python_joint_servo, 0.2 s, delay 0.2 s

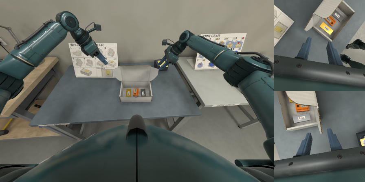R joints 82 26 -81 46 105 -74 -76, 648 -166 229, 11 47 -88, 99 1 13, 40. L joints 76 40 -59 81 86 -87 -26, 577 187 315, 21 -38 -90, -89 -45 -1, 40. Torso joints 477. Base. Head 0 50. Camera 106 0 601, 64 0 -77, 0 -100 0
right.servo_j([1.437, 0.449, -1.406, 0.804, 1.838, -1.296, -1.330])
right.gripper.move(0.040)
left.servo_j([1.334, 0.700, -1.026, 1.419, 1.508, -1.517, -0.451])
left.gripper.move(0.040)
torso.move(0.477)
base.move(0.000, 0.000, 0.000)
head.move(0.000, 0.872)

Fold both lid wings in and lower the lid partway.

right.servo_j([1.436, 0.449, -1.406, 0.804, 1.838, -1.295, -1.331])
left.servo_j([1.337, 0.503, -1.051, 0.948, 1.550, -1.479, -1.056])
